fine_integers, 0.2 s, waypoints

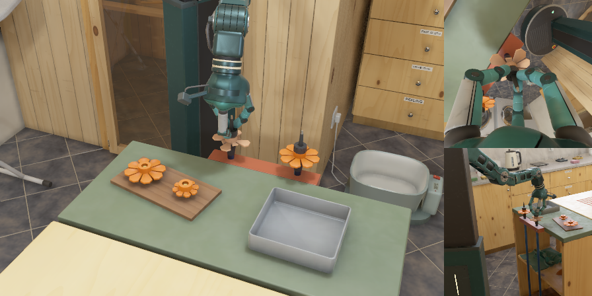R 441 -356 965, -18 25 -95, -57 76 30, 13, tips 0 -25 152, 5 3 149, -12 7 150. Base. Camera 1177 -997 1576, -63 53 -57, 64 77 1
44058,-35566,96469,9453,-28615,-4473,1315,0,-2451,15161,541,313,14882,-1201,693,15029,0,0,0

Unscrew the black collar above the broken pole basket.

44147,-35853,96151,8451,-29097,-4333,3710,0,-2739,15257,2513,1475,15265,-2475,1457,15275,-20,0,-6
